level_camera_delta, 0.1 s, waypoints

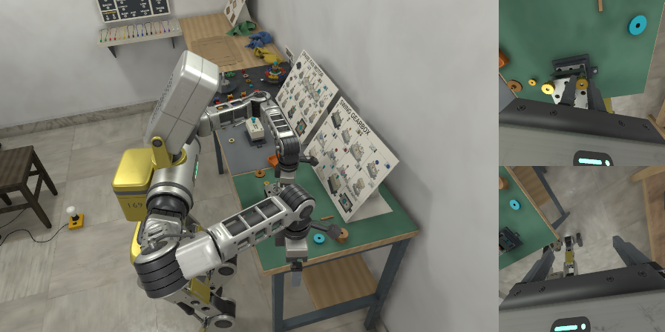R 69 763 497, 0 100 0, 0 0 -100, 110. L 90 928 885, 0 100 0, -15 0 -99, 21. Base. Camera 1055, -3 67 74, 100 5 0

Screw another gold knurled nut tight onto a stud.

R499500499 L500500500500605500479 B500500500
